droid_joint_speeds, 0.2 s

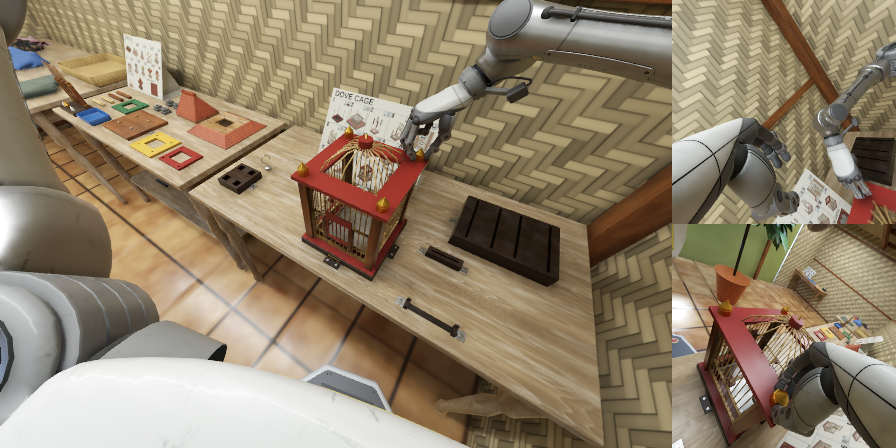R joints 99 46 -80 86 132 -64 -48, 647 -21 277, 0 -1 -100, -21 98 -1, 17, tips 16 34 134, 26 67 135, 6 66 134, -11 43 69. L joints 108 74 -63 101 113 -58 11, 635 150 581, 22 -26 -94, -60 72 -34, 42, tips 14 -22 134, 25 -80 135, 7 -80 135, -11 -80 131. Torso joints 670. Base. Camera 130 25 583, 61 20 -77, 31 -95 0

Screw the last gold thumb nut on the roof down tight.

[0.62, 0.38, -1.03, 0.99, -0.77, 1.56, 2.34, 0.99, 0.000, 0.000, 0.000, 0.000, 0.000, 0.000, 0.000, 0.000, 0.000, 0.000, 0.000, -0.012, -0.01, 0.01, 0.00, 0.01, 0.00, 0.01, 0.00, 0.60, 0.000, 0.000, 0.000, 0.000, 0.000, 0.000, 0.000, 0.000, 0.000, 0.000, 0.000, 0.000, 0.005, 0.000, 0.000, 0.00]
